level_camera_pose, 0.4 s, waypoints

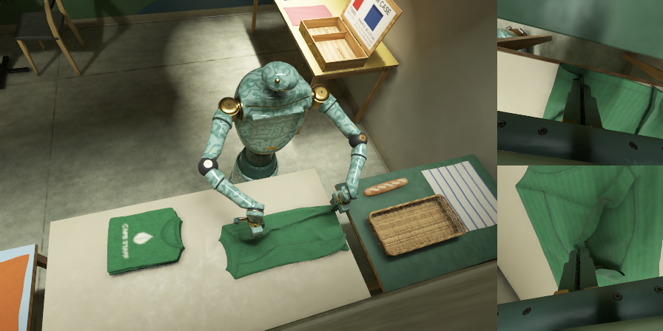R 133 1374 416, 6 96 -28, -26 28 92, 3. L 592 1437 601, 0 100 0, 26 0 -97, 2. Base. Camera 2293, 7 86 51, 100 -8 0
R533844354506596472474528592003 L648859400500600500526500403002 B500500500

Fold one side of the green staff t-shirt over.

R535851347509593464475537589001 L648861398500600500526500403000
